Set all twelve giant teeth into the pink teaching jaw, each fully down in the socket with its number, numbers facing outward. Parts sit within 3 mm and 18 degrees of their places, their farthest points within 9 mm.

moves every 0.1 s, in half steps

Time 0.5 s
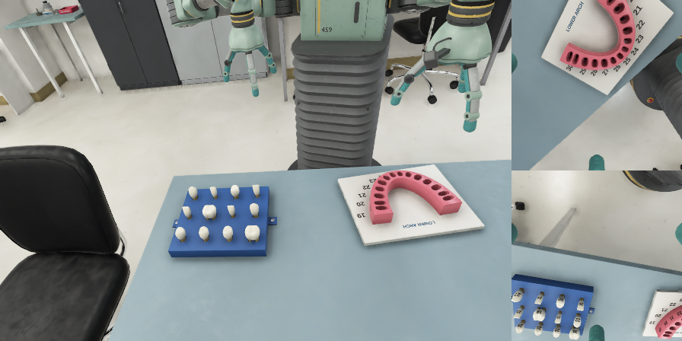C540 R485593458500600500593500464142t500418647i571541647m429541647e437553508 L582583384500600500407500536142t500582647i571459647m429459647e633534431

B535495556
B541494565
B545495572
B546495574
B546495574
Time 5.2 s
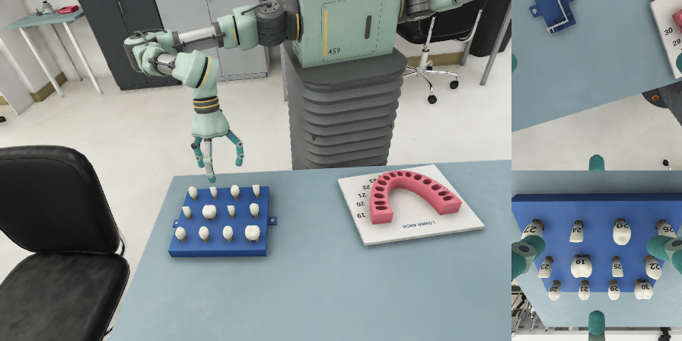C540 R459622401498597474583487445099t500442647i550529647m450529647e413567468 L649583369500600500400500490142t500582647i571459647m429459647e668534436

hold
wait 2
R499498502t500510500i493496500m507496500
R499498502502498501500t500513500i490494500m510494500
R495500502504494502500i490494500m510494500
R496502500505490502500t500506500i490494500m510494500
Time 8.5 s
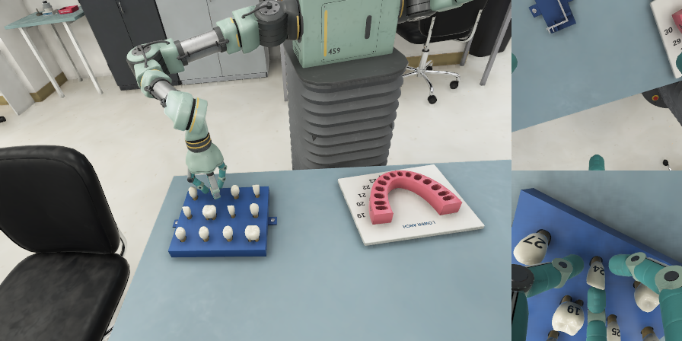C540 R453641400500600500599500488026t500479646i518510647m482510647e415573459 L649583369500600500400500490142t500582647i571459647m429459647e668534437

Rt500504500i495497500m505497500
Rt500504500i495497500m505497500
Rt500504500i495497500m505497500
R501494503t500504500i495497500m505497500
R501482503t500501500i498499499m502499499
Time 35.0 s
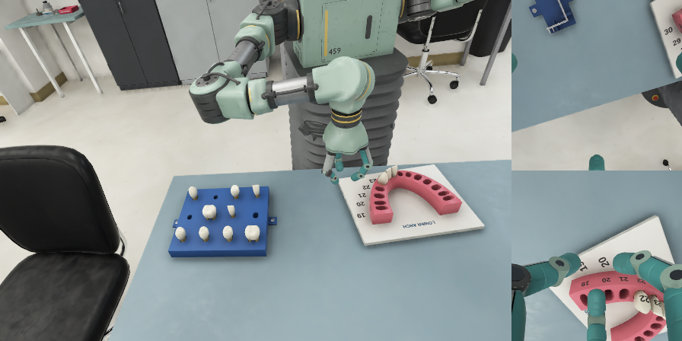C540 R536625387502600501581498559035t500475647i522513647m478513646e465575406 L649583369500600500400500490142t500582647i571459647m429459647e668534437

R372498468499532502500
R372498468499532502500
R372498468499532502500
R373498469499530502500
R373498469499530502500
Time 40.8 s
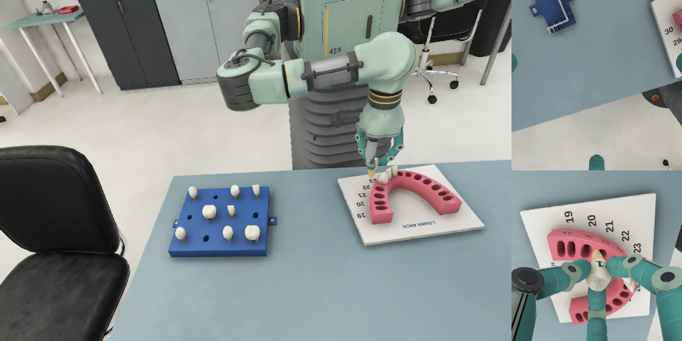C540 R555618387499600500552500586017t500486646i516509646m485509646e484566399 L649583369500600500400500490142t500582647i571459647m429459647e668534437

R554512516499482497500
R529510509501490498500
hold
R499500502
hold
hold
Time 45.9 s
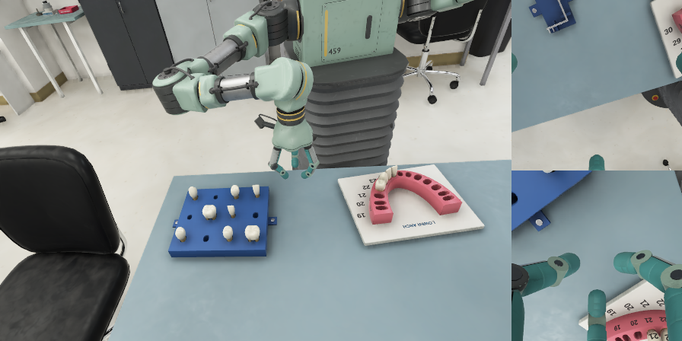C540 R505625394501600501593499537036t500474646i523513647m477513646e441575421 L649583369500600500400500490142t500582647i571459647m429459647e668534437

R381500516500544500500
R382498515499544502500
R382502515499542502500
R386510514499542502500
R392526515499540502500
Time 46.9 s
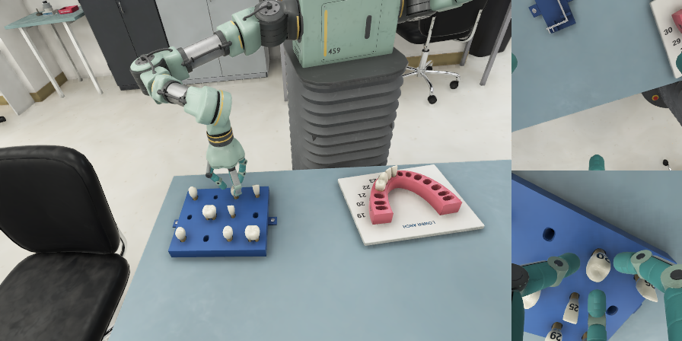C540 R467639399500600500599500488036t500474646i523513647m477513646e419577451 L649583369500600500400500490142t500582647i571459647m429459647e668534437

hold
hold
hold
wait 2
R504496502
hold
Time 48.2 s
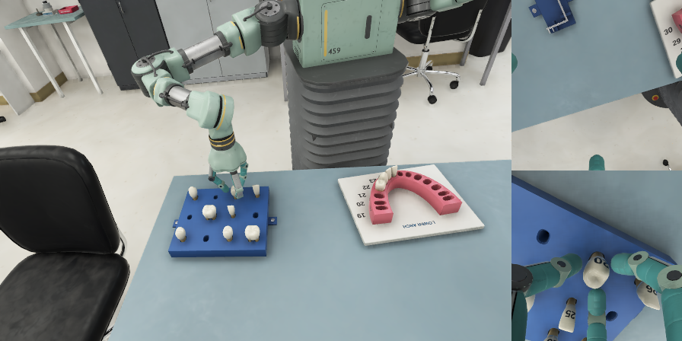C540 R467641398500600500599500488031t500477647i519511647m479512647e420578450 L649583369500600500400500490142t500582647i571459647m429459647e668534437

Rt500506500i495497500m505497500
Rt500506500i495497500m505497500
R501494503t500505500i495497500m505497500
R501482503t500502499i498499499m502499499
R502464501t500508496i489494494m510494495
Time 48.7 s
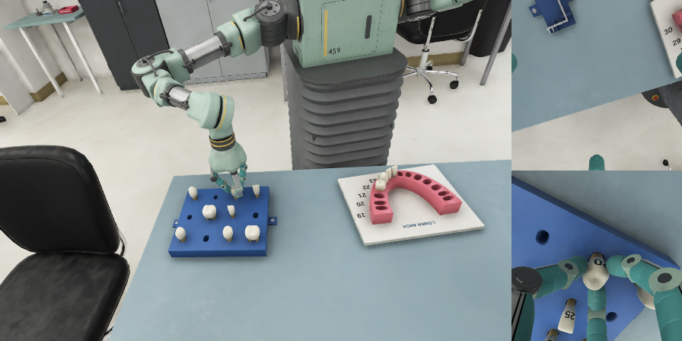C540 R467641399500600500599500488022t500482648i516509648m483510648e420578450 L649583369500600500400500490142t500582647i571459647m429459647e668534437

R504436502500494500500t500515492i481489488m518489489
R511416500500486500500t500519490i476486484m523486485
R530406496499474502500t500516492i480488488m520488488
R553410493499464502500t500513494i484490491m516491491
R580432488500456500500
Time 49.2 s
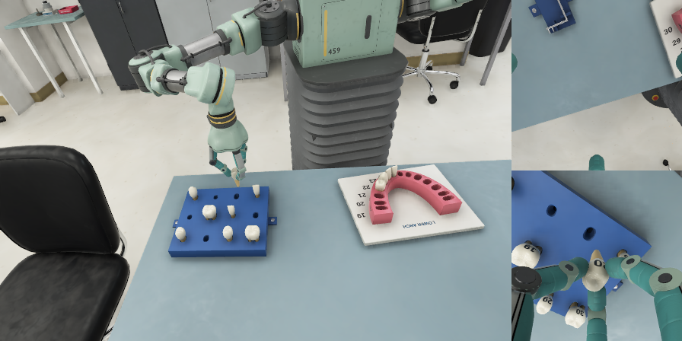C540 R472623398500600500600500502019t500483646i514509646m484509646e421572446 L649583369500600500400500490142t500582647i571459647m429459647e668534437

R597456484500454500500
R609478483500454500500i484489491
R610488484500456500500
R612494485500456500500
R612496485500456500500
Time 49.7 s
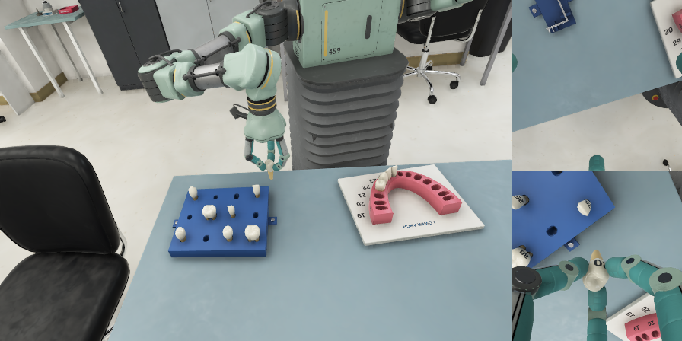C540 R496617393500600500593500538019t500483646i515509647m484510646e435571426 L649583369500600500400500490142t500582647i571459647m429459647e668534437

R613498483501456498500
R611498482499456497500
R611498482498456499500
R610496484498456499500
R611496482500456500500
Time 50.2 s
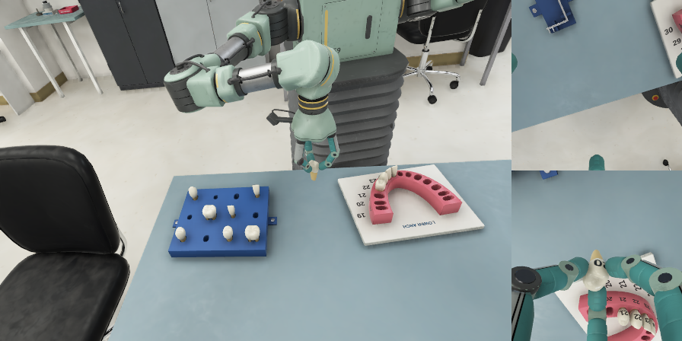C540 R519618389500600500576500565019t500483646i515509647m484510646e456570410 L649583369500600500400500490142t500582647i571459647m429459647e668534437

R610496484500456500500
R610496484500456500500
R610496484499456497500
R601500484499458497500
R590502486498462499500
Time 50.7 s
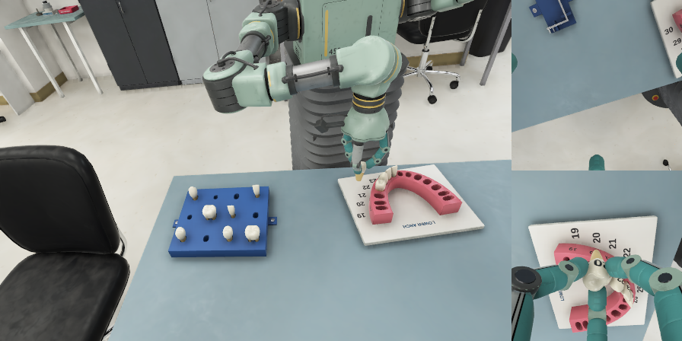C540 R547617384500600500546500589019t500483646i515509647m484510646e479567400 L649583369500600500400500490142t500582647i571459647m429459647e668534437

R570508490498470499500
R551512494500478500500
R528510497501486498500
hold
hold
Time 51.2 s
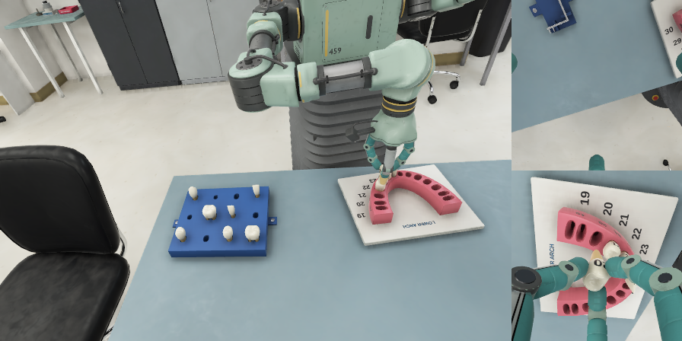C540 R558620383500600501530499595019t500483646i515509647m484510646e490567398 L649583369500600500400500490142t500582647i571459647m429459647e668534437

R497498503498500499500
hold
hold
hold
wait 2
R495498502
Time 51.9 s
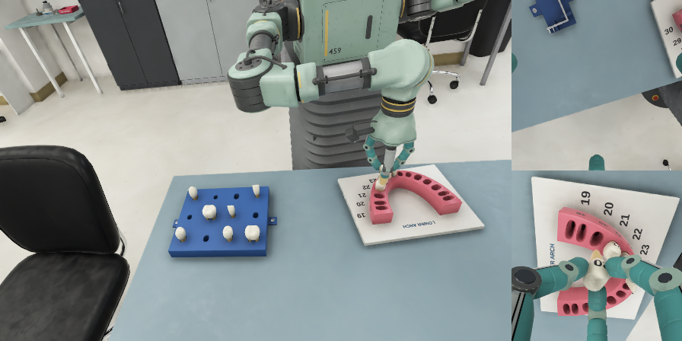C540 R558620383500600500530500595019t500483646i515509647m484510646e490567398 L649583369500600500400500490142t500582647i571459647m429459647e668534437

hold
hold
hold
R498506504
R498518504501500498500
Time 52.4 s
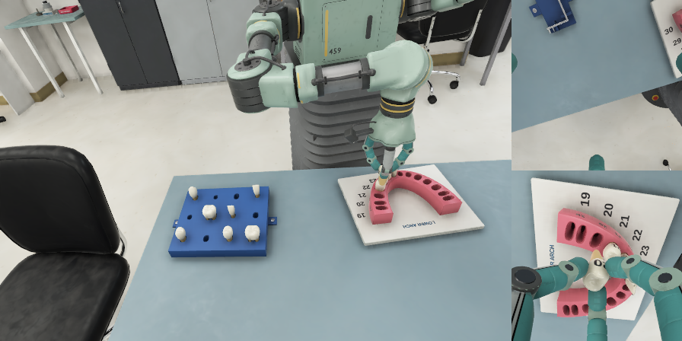C540 R558620383500600500530500595019t500483646i515509647m484510646e489567398 L649583369500600500400500490142t500582647i571459647m429459647e668534437

R497532503
R497540501501500498500
R497544501
R499544502
R499540502
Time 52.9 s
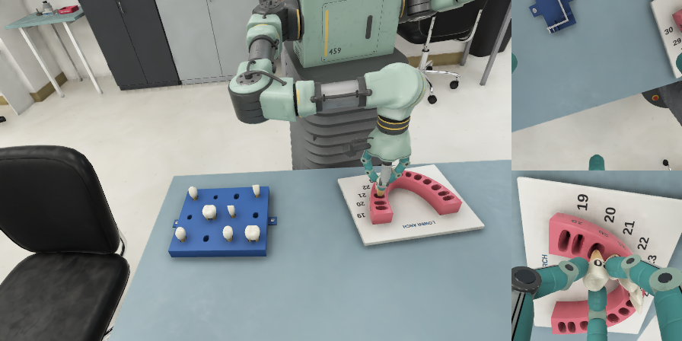C540 R558629383501600501530499595019t500483646i515509647m484510646e489574399 L649583369500600500400500490142t500582647i571459647m429459647e668534437

R497534503
R497528503i484488490m515489491
R497524503
R497524501
R497526501t500515493i482488489m518489490
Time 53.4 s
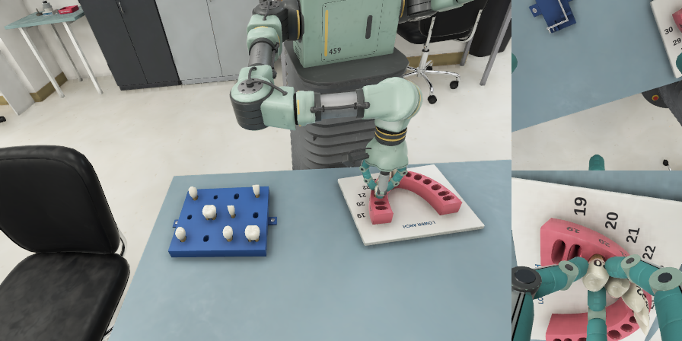C540 R558636383501600500530499595019t500483646i515508647m484509646e489578399 L649583369500600500400500490142t500582647i571459647m429459647e668534437

R499524502t500516492i480487487m520488488
R499518502t500518491i478485485m522486486
hold
Rt500518490i477487485m522487486
Ri478487486
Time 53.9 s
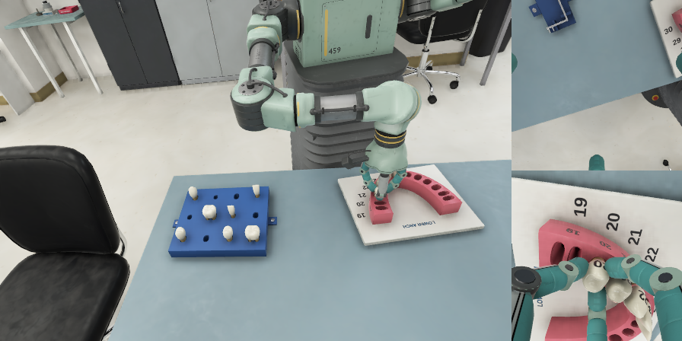C540 R558638383501600500530500595018t500483646i514508646m485509646e489580400 L649583369500600500400500490142t500582647i571459647m429459647e668534437

hold
R497516503
Rt500514494i483490491m517490491
R497508503t500505498i494496497m506496497
R497502503t500499500i501500500m499500500
Rt500498500i502501500m499501500
R497500503t500497500i502501500m498501500
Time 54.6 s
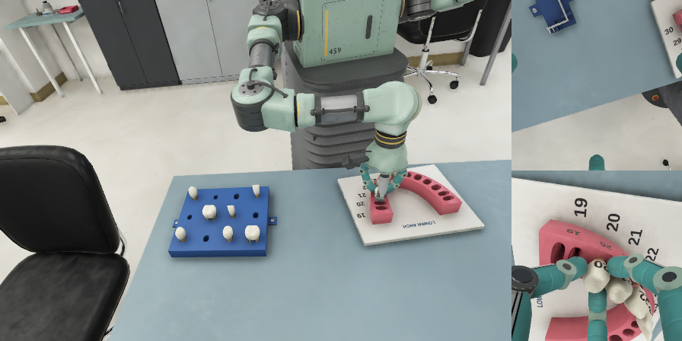C540 R558638382501600501530499595022t500482646i516510646m483511646e489580399 L649583369500600500400500490142t500582647i571459647m429459647e668534437

R498486505t500496500i503502500m497502500
R494464504t500495500i505502500m495502500
R479440504t500496500
R453430501500502500500t500497500m498500500
R419442501500506500500
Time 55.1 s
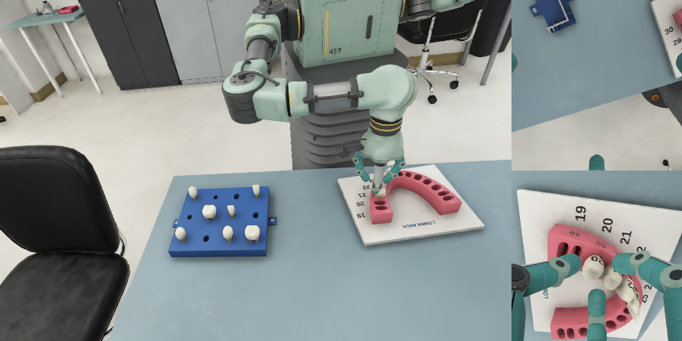C540 R555630383501600500531499595034t500476646i521512646m478513646e485574399 L650583369500600500400500490142t500582647i571459647m429459647e668534437

R390464501500508500500
R373484500500510500500e390500534
R367494499502510501500
R367498499502510501500
R368500500500510500500
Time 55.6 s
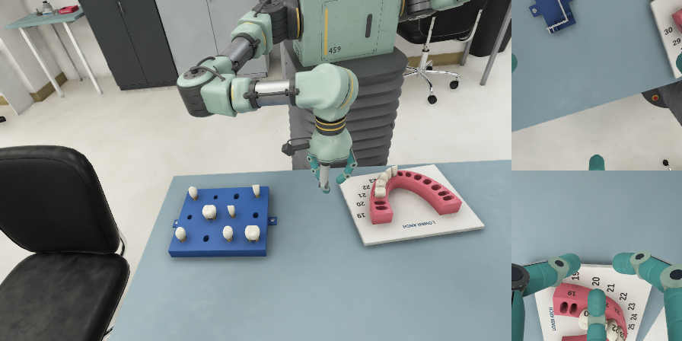C540 R524626382501600501538499592034t500475646i522512646m478513646e461572407 L649583369500600500400500490142t500582647i571459647m429459647e668534437

R369500498499510502500
R368500500499508502500
R368500500499508502500
R368498500500510500500
R369498498500510500500
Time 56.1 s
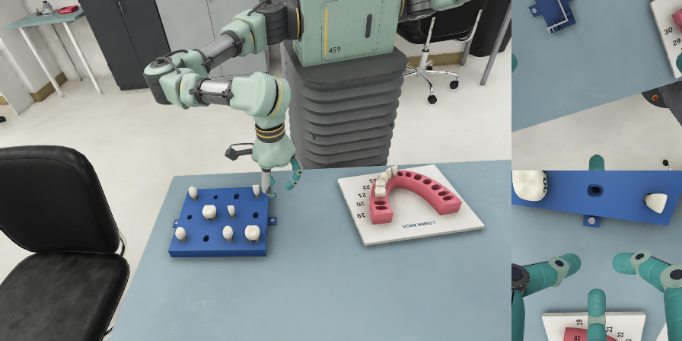C540 R494626382501600500545499589034t500475646i522512646m478513646e439570423 L649583369500600500400500490142t500582647i571459647m429459647e668534437

R369502498499510502500
R373510500499510502500
R381522501499508502500
R410544501499506502500
R443562501499504502500
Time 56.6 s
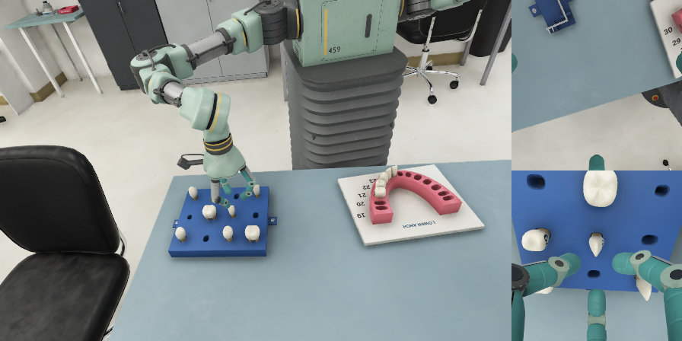C540 R468632381501600500551500586034t500475646i522512646m478513646e426570438 L649583369500600500400500490142t500582647i571459647m429459647e668534437

R475564502
R493554501
R502530501
R504512502500500500500
hold
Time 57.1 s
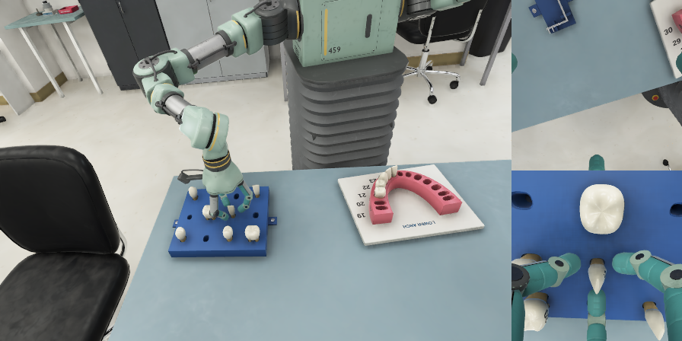C540 R466641381500600500551500586034t500475646i522512646m478513646e426574439 L649583369500600500400500490142t500582647i571459647m429459647e668534437

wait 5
R504496502
hold
hold
hold
R501500503t500503500i497499500m503499500
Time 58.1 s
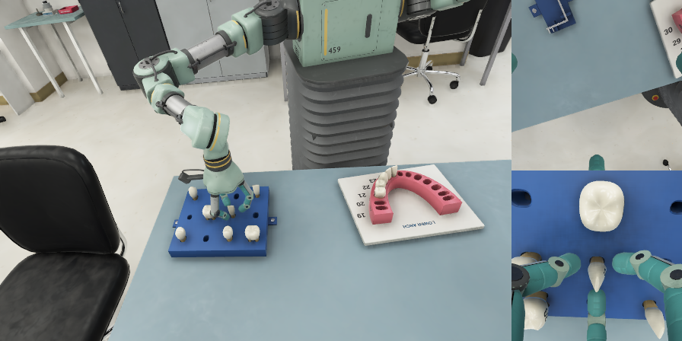C540 R466641381500600500551500586034t500475646i522512646m478512646e426574439 L649583369500600500400500490142t500582647i571459647m429459647e668534437

R498502504t500504500i496498500m503498500
Rm503498501
Rt500504500i496498500m503498500
Rt500504500i496498500m504498500
Rm504498500
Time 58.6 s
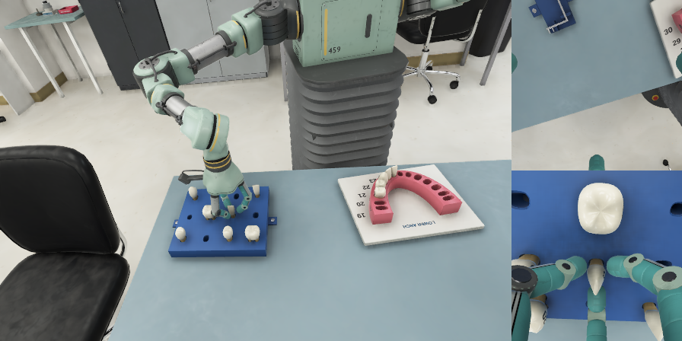C540 R466642381500600500551500586023t500481646i517510646m483510646e426575439 L649583369500600500400500490142t500582647i571459647m429459647e668534437

Rt500504500i496498500m504498500
R501494503t500504500i496498500m504498500
R501482503t500504500i496498500m504497500
R502464501t500504500i496498500m504497500
R505438502t500501499i497498498m503498498
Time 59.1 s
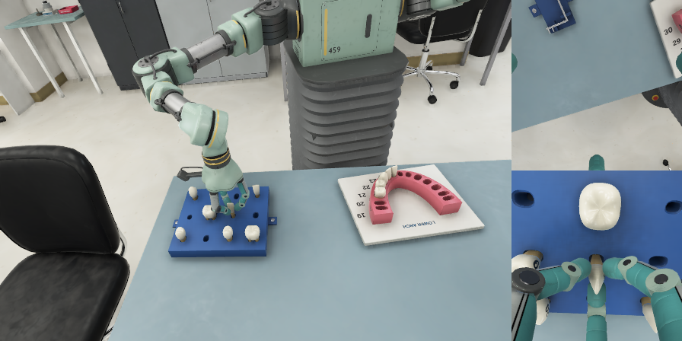C540 R466638381500600500551500586013t500486647i512507647m487507647e425574439 L649583369500600500400500490142t500582647i571459647m429459647e668534437

R512416503t500506496i491494494m510495494
R533404508t500512494i485491490m516491490
R558406513500502500500t500513493i484491490m516491490
R588430518
R607456520t500512494
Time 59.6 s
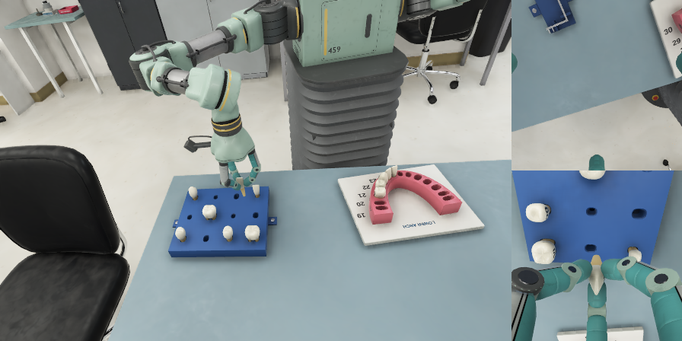C540 R478620383500600500552500585011t500487645i511506646m489507646e428567435 L649583369500600500400500490142t500582647i571459647m429459647e668534437

R620478521
R622490522
R623496525500502500500
R623498525
R623498525
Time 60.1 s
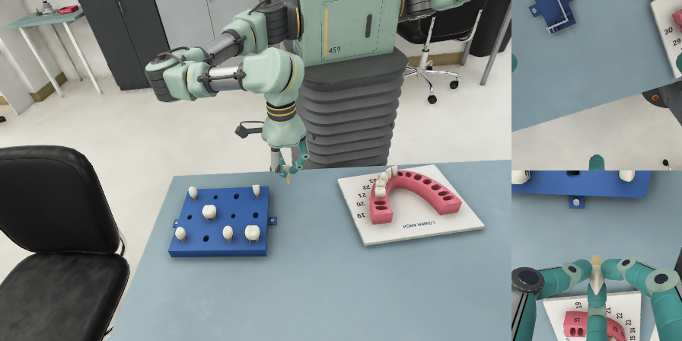C540 R506618388500600500553501585011t500487645i511506646m489507646e441568420 L649583369500600500400500490142t500582647i571459647m429459647e668534437

R621498524
R621498524
R621496524501502498500
R623496525
R623496525
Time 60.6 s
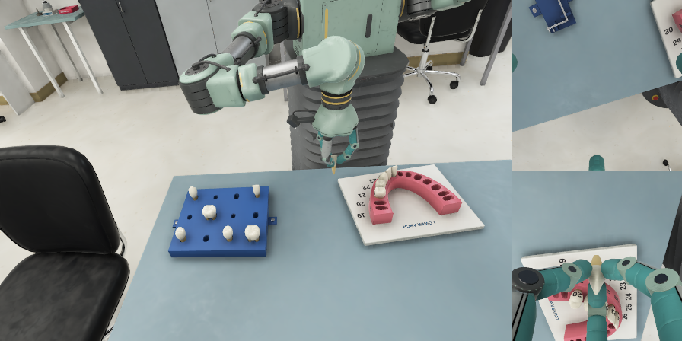C540 R534618393500600500553500585011t500487645i511506646m489507646e463570406 L649583369500600500400500490142t500582647i571459647m429459647e668534437

R621498524
R621498524500502500500
R619498523
R619496523
R609498521
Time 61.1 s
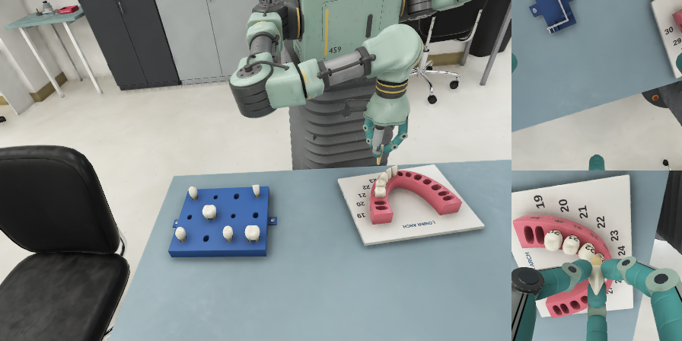C540 R562618398499600500554500584011t500487645i511506646m489507646e490570398 L649583369500600500400500490142t500582647i571459647m429459647e668534437

R597500519
R574508516
R554512511
R530512507
hold
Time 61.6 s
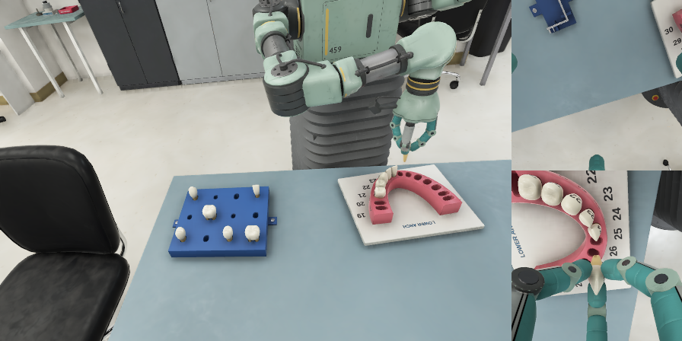C540 R577620400500600500554500584011t500487645i511506646m489507646e507571398 L649583369500600500400500490142t500582647i571459647m429459647e668534437

hold
hold
Rm515490491
hold
R497498503
R495498502
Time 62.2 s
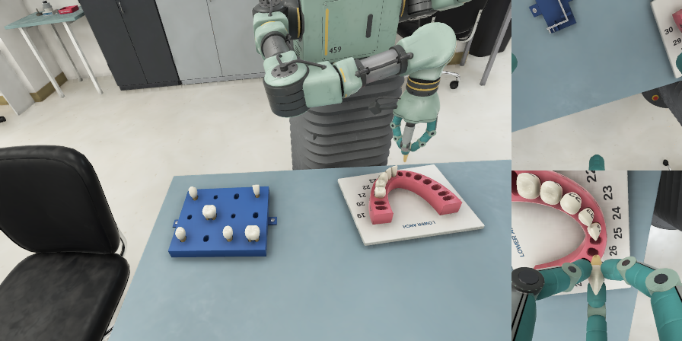C540 R577621400500600500554500584011t500487645i511506646m489506646e507572398 L649583369500600500400500490142t500582647i571459647m429459647e668534437

hold
hold
hold
R497506503
R497518501501502503500
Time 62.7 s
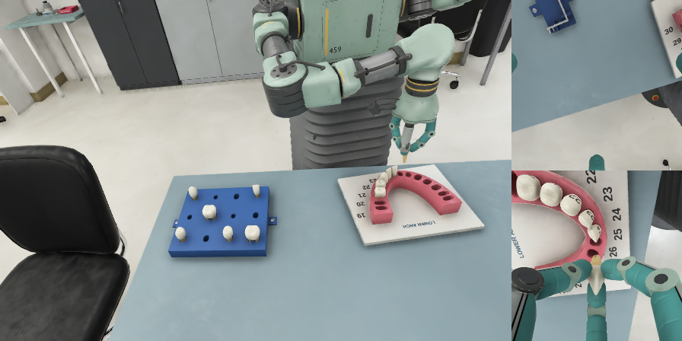C540 R576621400500600500554500584011t500487645i511506646m489506646e507572398 L649583369500600500400500490142t500582647i571459647m429459647e668534437

R497532501
R499540502
R499546502
R499546502500500500500
R497540501
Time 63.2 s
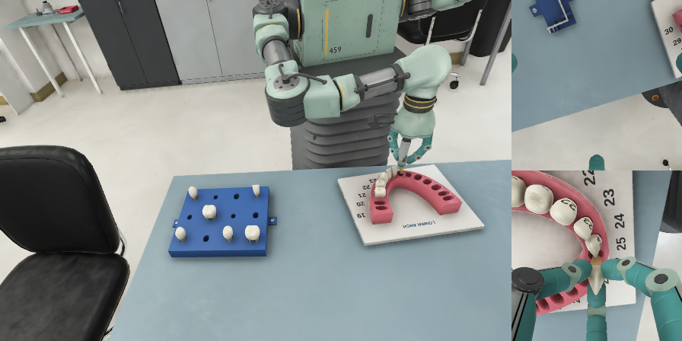C540 R576631400498600501555500584011t500487645i511506646m489506646e507578399 L649583369500600500400500490142t500582647i571459647m429459647e668534437

R497532503
R497526501
R499524502
R499526502
R499526502
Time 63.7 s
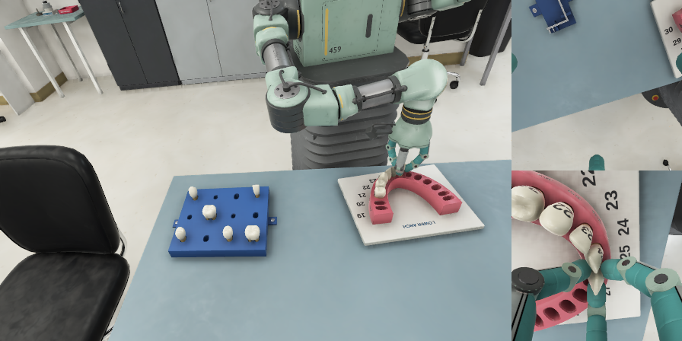C540 R576638400498600501555500584010t500487645i511506645m489506646e507583399 L649583369500600500400500490142t500582647i571459647m429459647e668534437

R498522504
R498518504
hold
Rm516491490
hold
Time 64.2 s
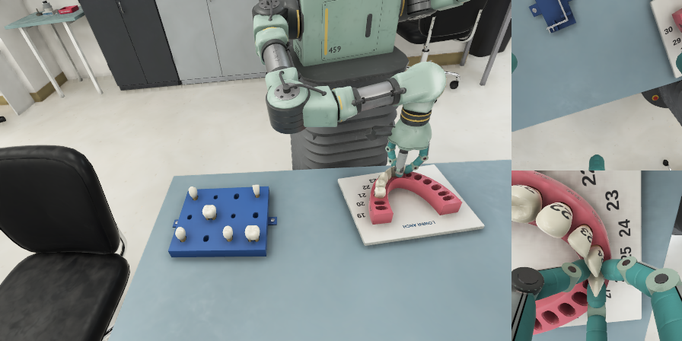C540 R576639400499600500555500584010t500487645i511506645m489506645e507584400 L649583369500600500400500490142t500582647i571459647m429459647e668534437

hold
R497516503
Rt500509496i488493494m512493493
R497508503t500503499i496498498m504498498
R497502503t500499500i501500500m499500500
Rt500498500i502501500m499501500
R497500503t500497500i502501500m498501500
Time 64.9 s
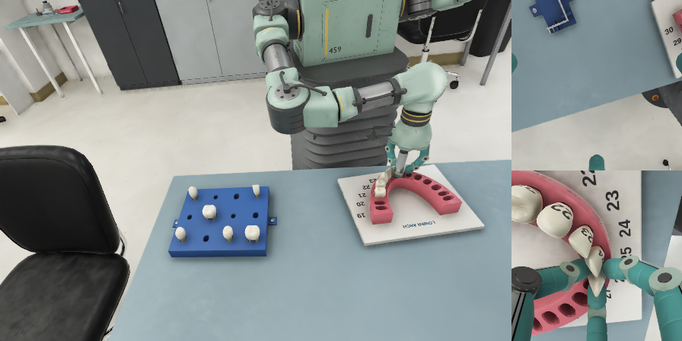C540 R576639400498600501555500584015t500485645i513508645m487508646e507584400 L649583369500600500400500490142t500582647i571459647m429459647e668534437

R497486503t500496500i503502500m497502500
R496466505t500493501i505503501m494503501
R483444503t500493501i505503501
R464434501t500496501
R433442498
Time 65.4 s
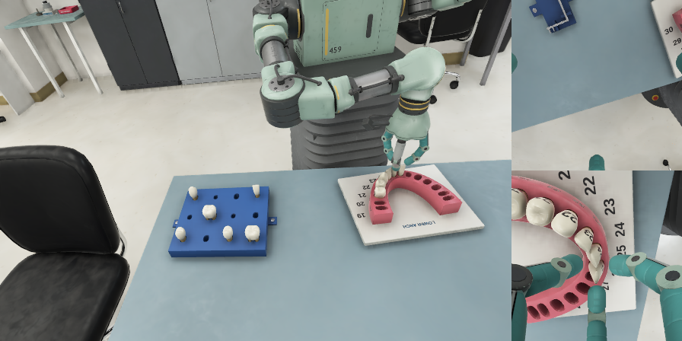C540 R574631400499600501555500584028t500477646i519511646m482511646e505578399 L649583369500600500400500490142t500582647i571459647m429459647e668534437

R402458498500498500500e410482499
R382480499
R376490499500498500500
R376496499
R376498499500498500500
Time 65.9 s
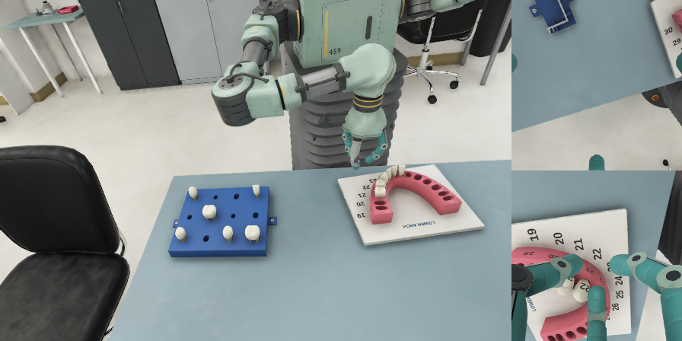C540 R546626399499600500554500584029t500477646i519511646m481511647e480576401 L649583369500600500400500490142t500582647i571459647m429459647e668534437

R376498499
R376498499500498500500
R378498498
R378498498
R376498497500498500500
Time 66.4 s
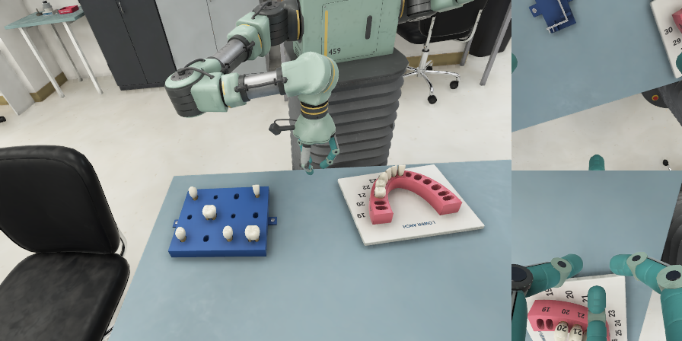C540 R521626399499600500553500585029t500477646i519511646m481511647e452574412 L649583369500600500400500490142t500582647i571459647m429459647e668534437

R376498499
R377498500
R379502500
R383512498500498500500
R392526497
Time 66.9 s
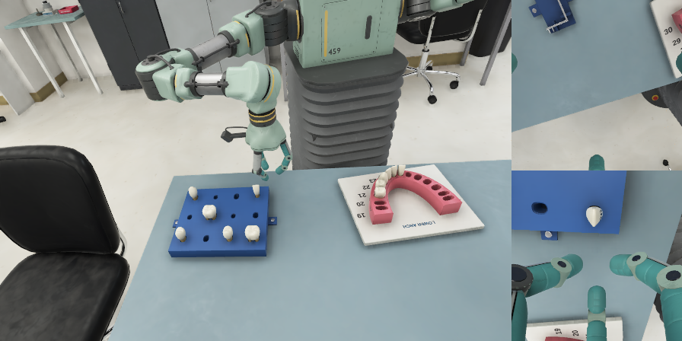C540 R490628398500600500552500586029t500477646i519511646m481511647e431571431 L649583369500600500400500490142t500582647i571459647m429459647e668534437

R421546500
R455562502
R484562502
R496550500
R499528502
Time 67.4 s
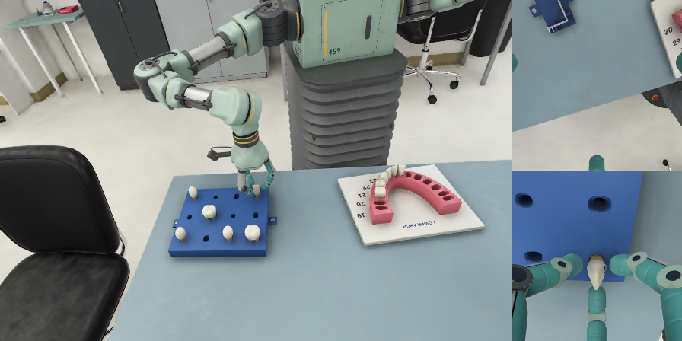C540 R481640398500600501551500586029t500477646i519511646m481511647e425575440 L649583369500600500400500490142t500582647i571459647m429459647e668534437

R501510503
hold
hold
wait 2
R504496502
hold
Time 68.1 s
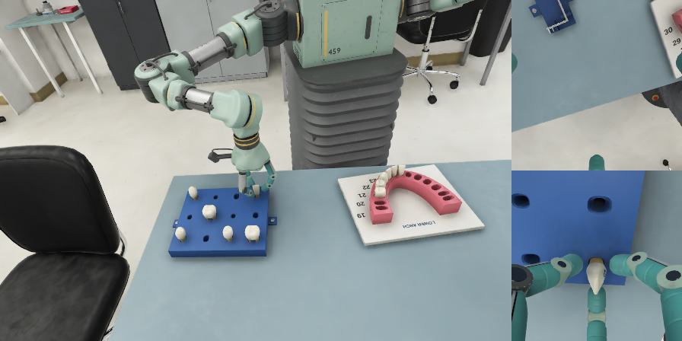C540 R482641398500600500551500586029t500477646i519511646m481511647e425576440 L649583369500600500400500490142t500582647i571459647m429459647e668534437

hold
R502498501
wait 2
R499500502t500504500i497499500m504498500
R498502504t500505500i497498500
Rt500505500i497498500m504497500
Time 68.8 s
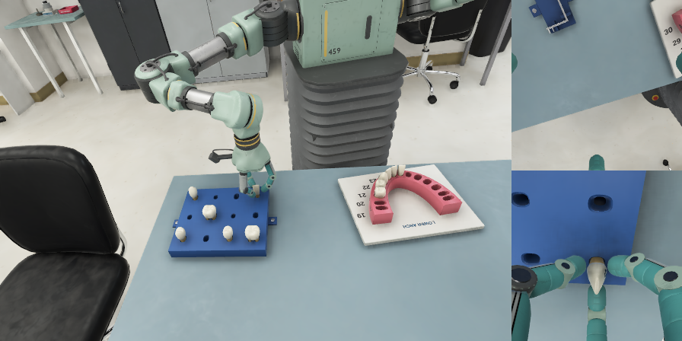C540 R482641398500600500551500586022t500481646i517510646m484509647e426576439 L649583369500600500400500490142t500582647i571459647m429459647e668534437

Rt500505500i496498500m504497500
R501498503t500505500i496498500m504497500
R501496503t500505500i496498500m505498500
R501484503t500499500i496498500m501500500
R501466503t500504498i496497498m506497497
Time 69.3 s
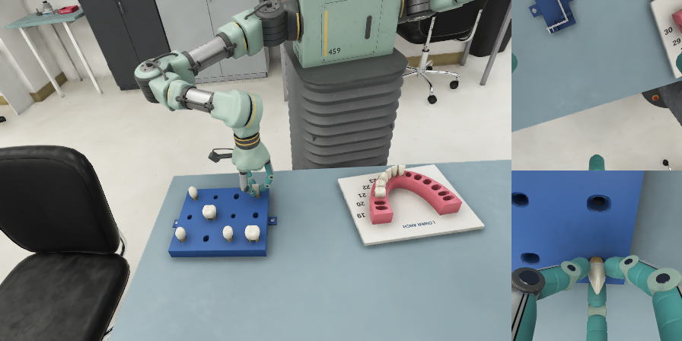C540 R482641398500600500551500586015t500485647i514508647m487508648e425576439 L649583369500600500400500490142t500582647i571459647m429459647e668534437

R504440502498502499500t500510495i489493493m513492492
R511418500500504500500t500514493i485491490m517490489
R532406501500508500500t500511495i488494493m513492492
R558406502500510500500
R586428504500512500500
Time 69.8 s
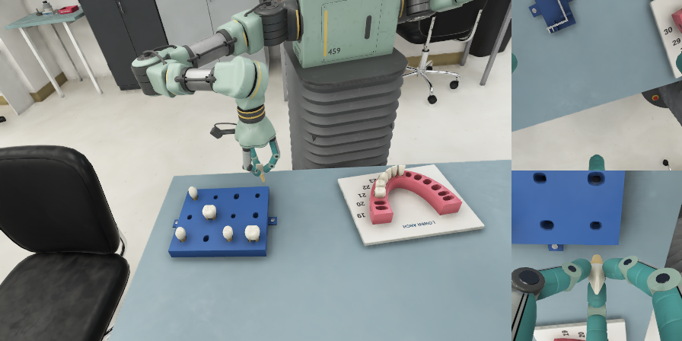C540 R489622398500600499556500583012t500486646i513507646m488507646e428570435 L649583369500600500400500490142t500582647i571459647m429459647e668534437

R608454505500512500500m512492493
R619478503502512501500
R624490503500512500500
R624496503500512500500
R623498505501512498500
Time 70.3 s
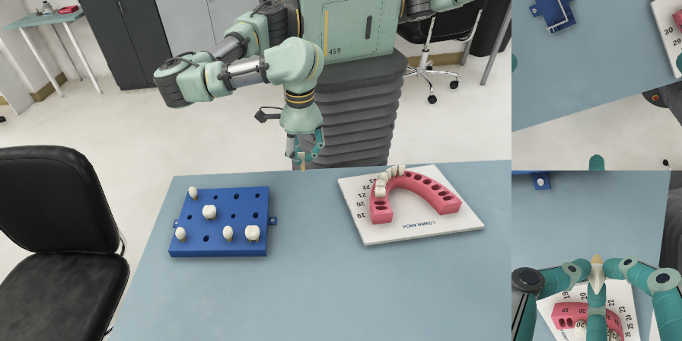C540 R516618398499600500563500577012t500486646i513507646m488507646e446570416 L649583369500600500400500490142t500582647i571459647m429459647e668534437

R623498505501514498500
R623496505500514500500
R623496505498512499500
R621496504498512499500
R621498504499512497500
